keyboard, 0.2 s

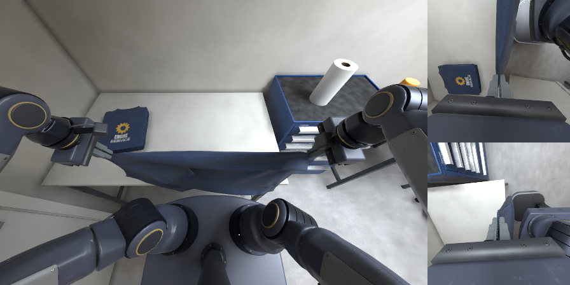R 303 384 207, 0 98 17, 0 17 -98, 3. L -326 383 205, 0 98 17, 0 17 -98, 4. Base. Head 0 57. Camera 1589, 0 84 54, 100 0 0

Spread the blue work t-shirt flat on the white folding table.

R> a1 f28 w5 x2 L> f28 w5 x4
